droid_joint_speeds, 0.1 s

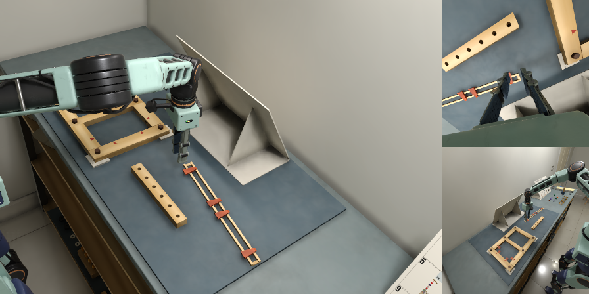R joints 48 68 62 93 113 -62 -134, 560 -85 78, 0 1 -100, 23 97 1, 31. Torso joints 455. Base. Camera 11 -841 974, 50 54 -68, 79 -61 10

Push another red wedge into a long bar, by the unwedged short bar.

[0.09, 0.18, -0.06, -0.20, -0.10, 0.05, -0.53, 0.78, 0.000, 0.000, 0.000, 0.00]
